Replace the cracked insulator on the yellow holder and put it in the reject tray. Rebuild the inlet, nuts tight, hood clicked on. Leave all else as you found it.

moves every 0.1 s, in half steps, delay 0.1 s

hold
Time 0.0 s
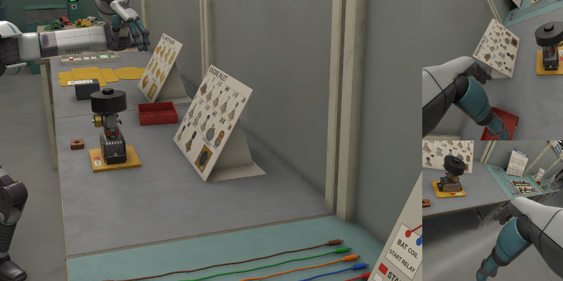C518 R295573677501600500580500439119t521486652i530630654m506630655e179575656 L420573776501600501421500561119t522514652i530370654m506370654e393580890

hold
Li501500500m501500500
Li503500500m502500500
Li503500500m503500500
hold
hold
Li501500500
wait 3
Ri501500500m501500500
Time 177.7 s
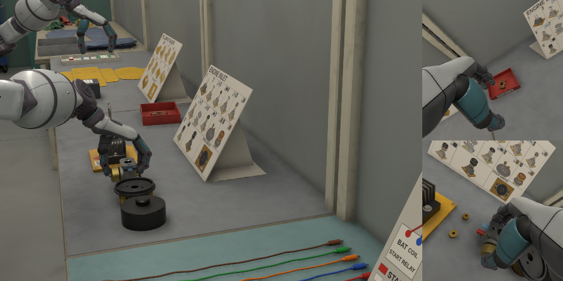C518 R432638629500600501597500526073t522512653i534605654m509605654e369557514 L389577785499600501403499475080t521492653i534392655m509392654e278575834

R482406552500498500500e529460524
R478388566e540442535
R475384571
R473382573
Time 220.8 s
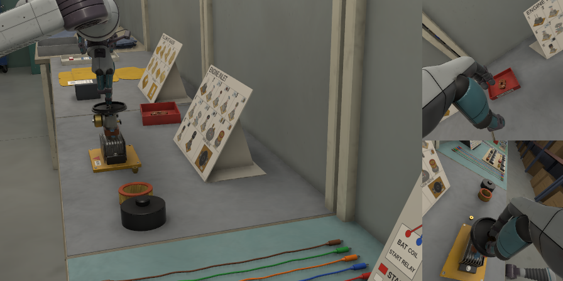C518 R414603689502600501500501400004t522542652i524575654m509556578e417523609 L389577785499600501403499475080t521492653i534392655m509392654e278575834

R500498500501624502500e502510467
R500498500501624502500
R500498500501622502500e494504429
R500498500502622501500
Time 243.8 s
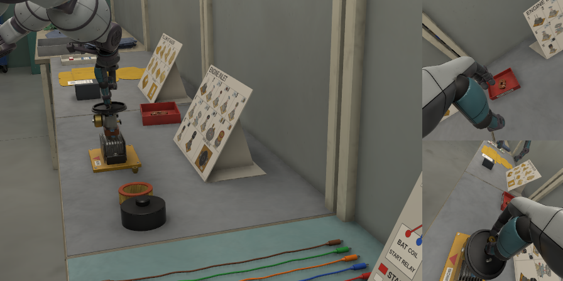C518 R414602689499600500497500600006t522539653i524578655m509554580e392500563 L389576785499600501403500475080t521492653i534392655m509392654e278575834

Rm500500501
Rm500501504
R501500502500494500500m500500505
R501494502500468500500t500499500
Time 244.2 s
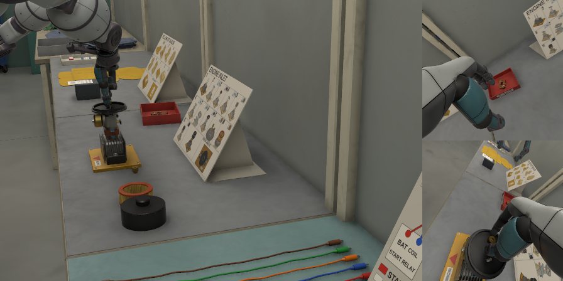C518 R414602689499600500497500600010t522537653i523581655m509554582e392500563 L389576785499600501403500475080t521492653i534392655m509392654e278575834

R502490501500440500500m500500508
R506488498501426502500
R504484501499412502500m500500506
R501480504499396502500e557552568
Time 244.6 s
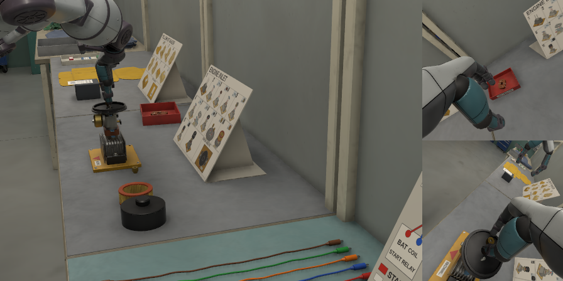C518 R414600689500600500462500593011t522536653i523581655m509554590e400515561 L389576785499600501403500475080t521492653i534392655m509392654e278575834

R498484507499384502500e558538597
R500492506499378502500e555530616
R499498504498376501500e546520622
R499500502496376501500
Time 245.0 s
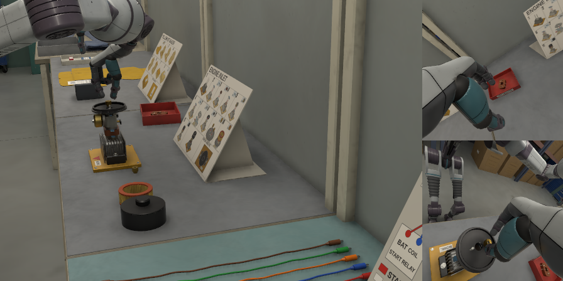C518 R414597689500600501407499537011t522536653i523581655m509554592e411524577 L389576785499600501403499475080t521492653i534392655m509392654e278575834

R499506502496376499500e526504617
R499516502496376499500i501497499
R497522503496376499500t500503500i501494499e511500590
R497524503495378497500t500504500i501495500e506500573
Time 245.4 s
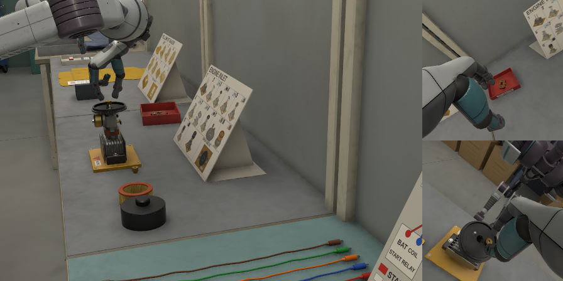C518 R414599689499600501413500451011t522536653i523580655m509554592e417527599 L389577785499600501403499475080t521492653i534392655m509392654e278575834

R499516502497412497500e503500545
R498506501498460499500t500501500i499500500
Rt500504499i501493498m500500499
Rt501512496i502485495m500500496
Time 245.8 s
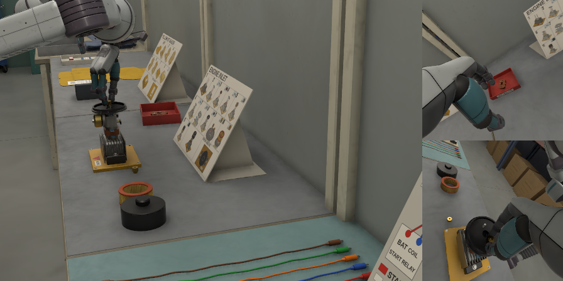C518 R413602689500600500457500410006t522540653i524577655m509554592e418527608 L389576785499600501403500475080t521492653i534392655m509392654e278575834

Rt502520493i504478492
Rt503520493m500500496
R502500501499514498500t502520493i504478492m500500496e496486499
R502500499499558498500m500500496e494484485
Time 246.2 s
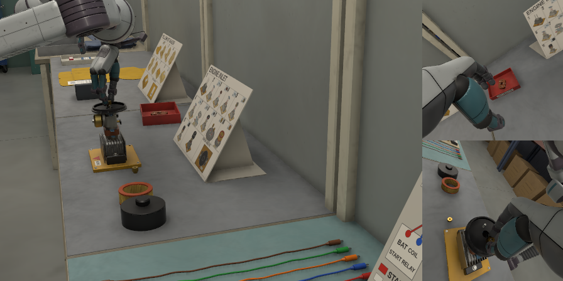C518 R413602689500600499457499410002t522542652i524575655m509554588e418527608 L389577785499600501403500475080t521492653i534392655m509392654e278575834

R502500499500600500500m500500496
R504502499502620499500t504519494m500500496e495504433
R504502499502624499500
R504500499502624501500t509519494m500500496e482496397
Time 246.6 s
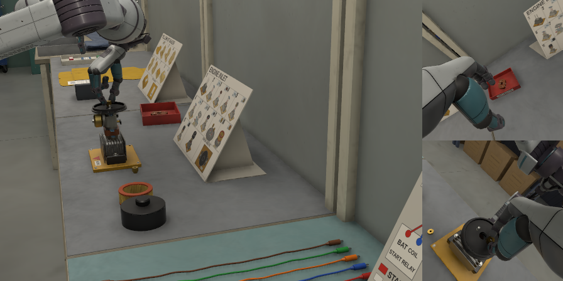C518 R413603689501600498414500449001t516543652i525574654m509554583e417526602 L389577785499600501403500475080t521492653i534392655m509392654e278575834

R504502499502624501500
R505502497504624501500t513519494i502480492m500501498
R504502491504624501500e453482376
R501500487504622501500t509516495m500501499e441462385
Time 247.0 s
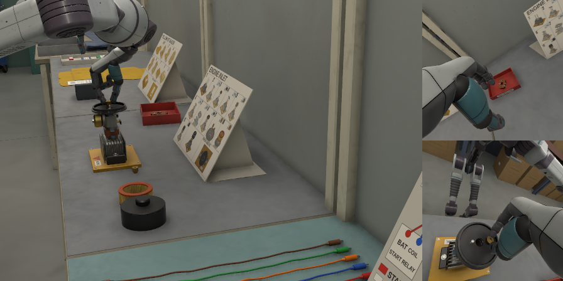C518 R414603690500600498406501535000t514545651i525572654m509554579e412524581 L389577785499600501403500475080t521492653i534392655m509392654e277575834

R496500486504614499500
R495498487504598499500
R493498487504582499500t511509498i503483494
R493502489504572499500t511504500i502485495
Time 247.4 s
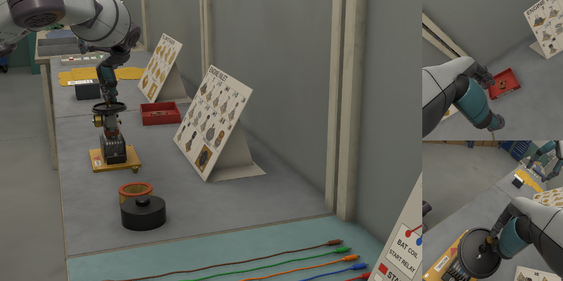C518 R415602690499600499461501592000t511553648i524571654m509555579e401513564 L389577785499600501403499475080t521492653i534392655m509392654e278575834

R493504489502550499500t509498502i502487495
R493504489500522500500t509495503i502489496
R493504489500506500500t509492504i501493498
Rt509490504i501495498
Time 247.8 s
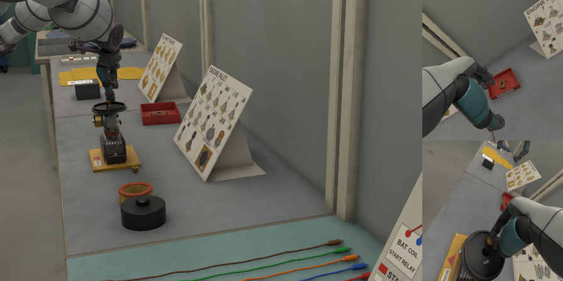C518 R415602690499600500497499600000t513558646i525570653m509555578e392499564 L389577785499600501403499475080t521492653i534392655m509392654e278575834

Ri501496499
Rt509489505
R492504492t508488505i500497499m500500502
R492502492t508486506i499500500m500499506
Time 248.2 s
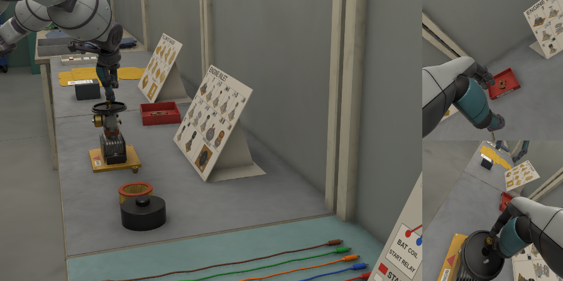C518 R415602690500600501497499600000t513557646i525572654m509555578e392499564 L389577785499600501403499475080t521492653i534392655m509392654e278575834

R492500492t508481506i499507501m500499512e502508491
Rt508482506i499508501m500499507e502510493
Rt506483504i499507500m500500504
R500504500m500500503
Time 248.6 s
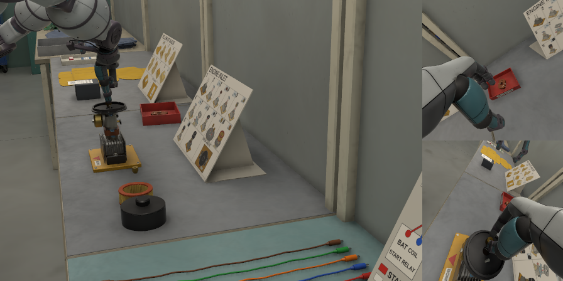C518 R414601689500600501497499600005t520541652i524578655m509554588e392500563 L389576785499600501403500475080t521492653i534392655m509392654e278575834

Rt500498500i500501500
Rm500500503
R499488498t499499499i500503500m500500502e500506492
R499474498500498500500t499499500e501518481
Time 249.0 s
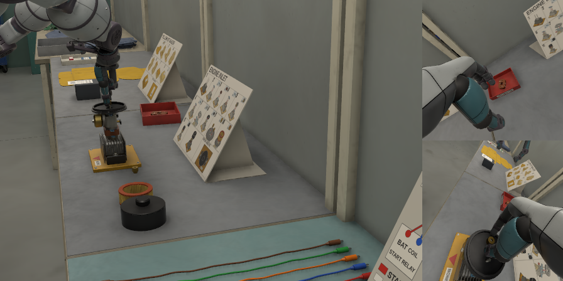C518 R414602689499600500497500600013t522534653i523581655m509554591e392500563 L389577785499600501403499475080t521492653i534392655m509392654e278575834

R504462493500478500500e514550467
R511456485500452500500
R520466474501430502500
R523486469499414502500
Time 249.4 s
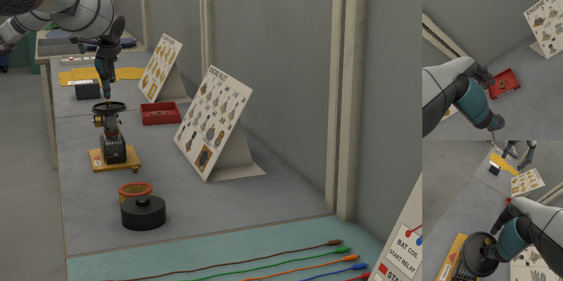C518 R414594687500600500481500598016t521533653i523584655m509554593e394509557 L389576785499600501403500475080t521492653i534392655m509392654e278575834

R524500467499402502500
R524502467499390502500e554546565
R525502462499382502500e550526582
R525500462496378501500e546516591
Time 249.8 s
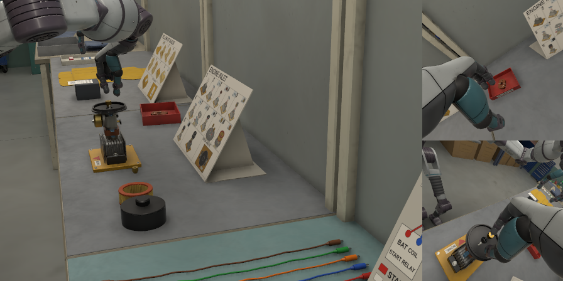C518 R419592680500600501423500564016t521533653i523584655m509554593e404524562 L389576785499600501403499475080t521492653i534392655m509392654e278575834

R527502462496380501500e536500592
R525502462496384501500e525488582
R523502463496386499500e518486570
R523504463495384497500
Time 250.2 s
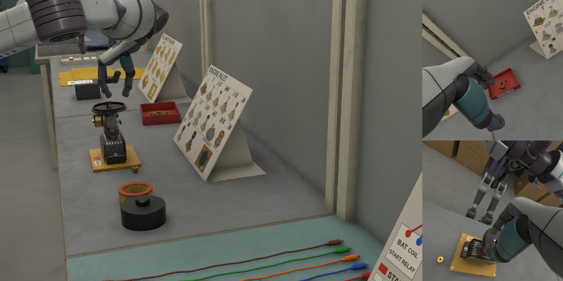C518 R425593671499600502401500484016t521533653i523584655m509554593e411525578 L389577785499600501403499475080t521492653i534392655m509392654e278575834

R523510463495380497500
R520518466495378497500e501488518
R517528471496378499500e493476504
R513534478498378499500e490484486
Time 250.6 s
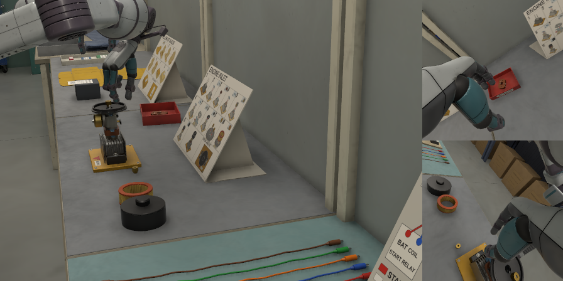C518 R430595664500600501448501415016t521533653i523584655m509554593e413525583 L389577785499600501403499475080t521492653i534392655m509392654e278575834

R510540481497378497500e489500466
R508544483499378496500e485510442
R509546485499378498500e478514423
R509548485501378498500e467518403
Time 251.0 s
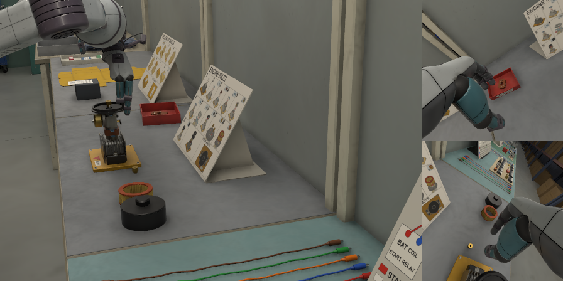C518 R432603660500600500532500405016t521533653i523584655m509554593e411524577 L389577785499600501403500475080t521492653i534392655m509392654e278575834

R506546484501378498500e455530382
R504544484502380499500e444542370
R507544486504382499500e431554363
R507542486506390498500e425560369
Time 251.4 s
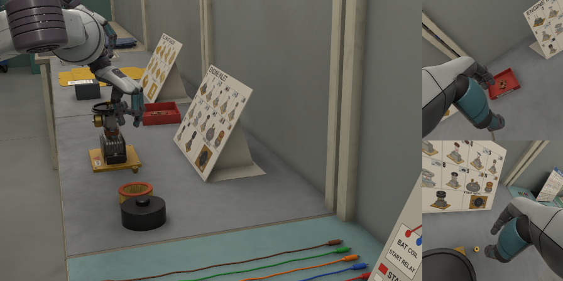C518 R434613657499600499593500463016t521533653i523584655m509554593e403530555 L389577785499600501403500475080t521492653i534392655m509392654e278575834

R505540486506398498500e424558383
R505538488504406499500e432550404
R506540490504414501500e444542428
R506540490504422501500e458534451
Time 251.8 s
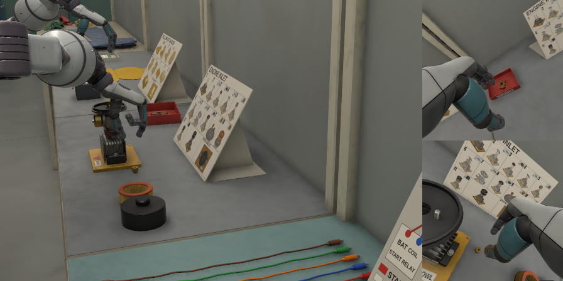C518 R436621654500600499593500536016t521533653i523584655m509554593e389540533 L389576785499600501403500475080t521492653i534392655m509392654e278575834

R506542492504442501500e476532469
R503544495504468501500e489538482
R499534498504488501500e496532491
R500516500e496514493
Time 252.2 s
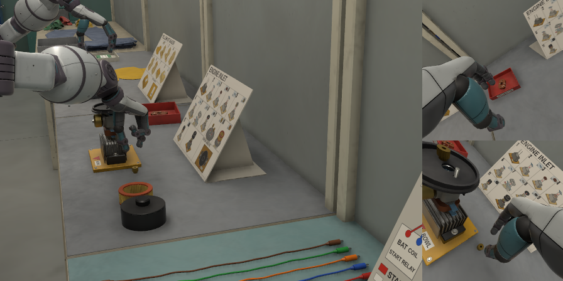C518 R437630652500600500571500571016t521533653i523584655m509554593e384547527 L389576785499600501403500475080t521492653i534392655m509392654e278575834

Re500506500
hold
hold
hold
